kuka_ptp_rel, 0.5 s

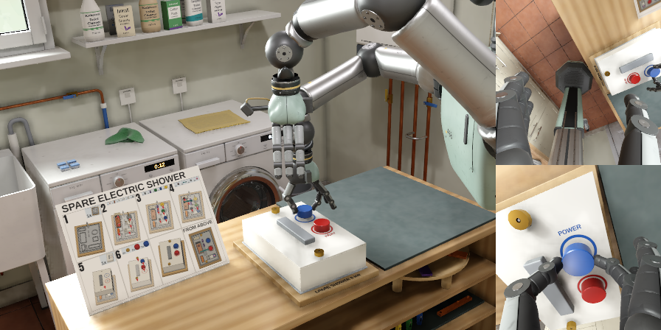R joints 85 69 -102 108 -75 -6 -69, 444 -391 135, -2 2 -100, -96 -29 1, 39, tips 0 -29 145, 23 80 144, 0 27 146, -23 82 144. L joints 138 3 -116 94 -63 46 -89, 483 -29 440, 0 0 -100, 0 -100 0, 126, tips 0 76 145, 23 -74 147, 0 -74 147, -23 -74 147. Torso joints 911. Base. Camera 482 1117 903, 7 -92 -38, -100 -5 -6

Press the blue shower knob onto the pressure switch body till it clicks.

R: PTP_REL {A1 -1.17, A2 -0.52, A3 -0.39, A4 -1.51, A5 1.12, A6 0.05, A7 -1.55}
R: GRIP(22.9)
R: SET_thumb({thumb_x 0.0, thumb_y 15.8, thumb_z -10.7})
R: SET_index({index_x 0.0, index_y -1.1, index_z 0.0})
R: SET_middle({middle_x 0.0, middle_y -19.8, middle_z -18.6})
R: SET_ring({ring_x 0.0, ring_y -3.6, ring_z 0.7})
